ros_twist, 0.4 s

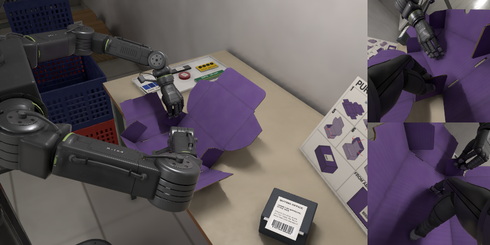R 464 -49 10, 2 3 -100, 28 96 3, 81, tips 13 -16 101, 17 88 105, 4 90 102, -11 92 101, -24 90 85. L 530 107 71, 0 -3 -100, -1 100 -3, 0, tips 9 -31 105, 17 -41 105, 3 -43 104, -10 -42 103, -23 -41 92. Base. Camera 126 -819 802, 35 72 -60, 89 -46 -3

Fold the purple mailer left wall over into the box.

right_twist: {linear: {x: 0.000, y: 0.000, z: 0.000}, angular: {x: 0.00, y: 0.00, z: 0.00}}
right_gripper: {position: 0.077}
right_thumb: {thumb_x: 0.000, thumb_y: 0.000, thumb_z: 0.000}
right_index: {index_x: 0.000, index_y: 0.000, index_z: 0.000}
right_middle: {middle_x: 0.000, middle_y: 0.000, middle_z: 0.000}
right_ring: {ring_x: 0.000, ring_y: 0.000, ring_z: 0.000}
right_little: {little_x: 0.000, little_y: 0.000, little_z: 0.000}
left_twist: {linear: {x: -0.051, y: -0.002, z: -0.028}, angular: {x: 0.02, y: -0.65, z: 0.03}}
left_gripper: {position: 0.000}
left_thumb: {thumb_x: 0.004, thumb_y: 0.000, thumb_z: 0.000}
left_index: {index_x: 0.000, index_y: 0.000, index_z: 0.000}
left_middle: {middle_x: 0.000, middle_y: 0.000, middle_z: 0.000}
left_ring: {ring_x: 0.000, ring_y: 0.000, ring_z: 0.000}
left_little: {little_x: 0.000, little_y: 0.000, little_z: 0.000}
cmd_vel: {linear: {x: 0.000, y: 0.000}, angular: {z: 0.000}}
